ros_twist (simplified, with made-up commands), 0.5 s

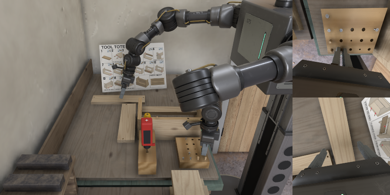R 671 -329 80, 30 -1 -95, -4 -100 0, 98. L 311 167 71, 0 0 -100, -28 -96 0, 8. Base. Camera 585 860 741, -4 -86 -51, -100 4 1

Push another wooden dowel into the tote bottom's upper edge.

right_twist: {linear: {x: 0.000, y: 0.000, z: 0.000}, angular: {x: 0.00, y: 0.00, z: 0.00}}
right_gripper: {position: 0.098}
left_twist: {linear: {x: 0.000, y: 0.000, z: 0.038}, angular: {x: 0.00, y: 0.00, z: 0.00}}
left_gripper: {position: 0.000}
cmd_vel: {linear: {x: 0.000, y: 0.000}, angular: {z: 0.000}}
